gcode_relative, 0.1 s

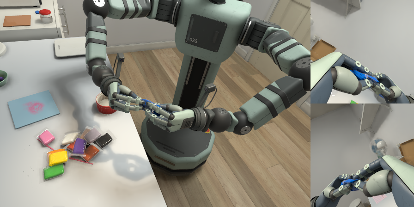R 597 -54 239, -1 100 1, 95 1 30, 0, tips 11 34 103, 20 43 105, 5 46 105, -8 36 47. L 599 -27 242, 0 -100 0, -95 0 -30, 2, tips 11 -28 104, 21 -42 105, 4 -45 105, -8 -34 49. Camera 950 95 623, -68 -21 -70, -40 91 11

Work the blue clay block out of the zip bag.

T1 G91 G1 X0.1 Y-2.0 Z0.0
T2 G91 G1 X-0.2 Y2.2 Z-0.6 A0.0 B0.0 C0.0 S0.0
T2 M100 (middle) 0.3 1.0 -0.4
